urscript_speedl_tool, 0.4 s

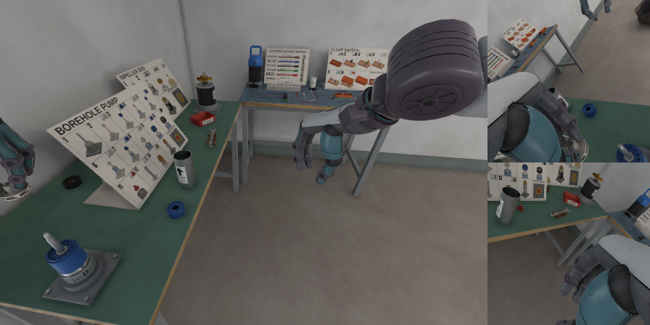R 153 282 352, -1 100 -1, -35 0 93, 34, tips 21 31 153, 34 85 155, 9 85 154. L -408 234 259, 4 100 5, -78 7 -62, 7, tips 21 -43 153, 34 -71 155, 8 -71 153. Base. Camera 493, 0 60 80, 100 0 0

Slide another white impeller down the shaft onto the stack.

speedl(in_tool([0.000, 0.000, 0.000, 0.00, 0.00, 0.00]), a=5) # right
rq_move(183) # right
set_thumb([0.000, 0.000, 0.000]) # right
set_index([0.000, 0.000, 0.000]) # right
set_middle([0.000, 0.000, 0.000]) # right
speedl(in_tool([0.105, -0.014, 0.122, 0.00, 0.03, 0.37]), a=5) # left
rq_move(255) # left
set_thumb([-0.002, 0.008, 0.002]) # left
set_index([0.000, -0.003, 0.002]) # left
set_middle([0.000, 0.000, 0.000]) # left
set_base([0.000, 0.000, 0.000])
